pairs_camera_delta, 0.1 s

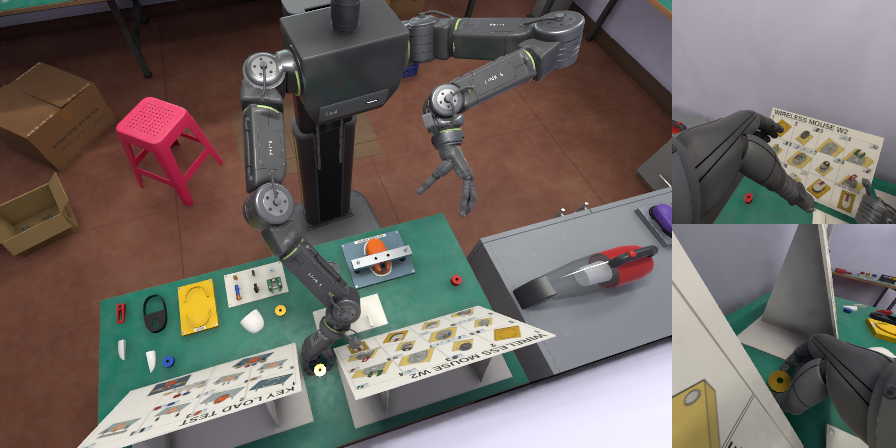R -41 370 958, 13 85 51, -96 24 -15, 19, tips 13 17 104, 13 61 105, 5 37 63, -8 34 55, -18 33 50. L 221 -47 788, -42 87 26, -81 -49 33, 81, tips 13 10 103, 18 -89 104, 3 -89 105, -11 -90 102, -24 -88 86. Base. Camera 1028, 0 -50 -87

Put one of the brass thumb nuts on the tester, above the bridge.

R: position x=+0 y=+0 z=+0 grip=-6 thumb thumb_x=+0 thumb_y=+4 thumb_z=+0 index index_x=+0 index_y=-5 index_z=+0 middle middle_x=+0 middle_y=+0 middle_z=+0 ring ring_x=+0 ring_y=+0 ring_z=+1 little little_x=+0 little_y=+0 little_z=-1 | L: position x=+0 y=+0 z=+0
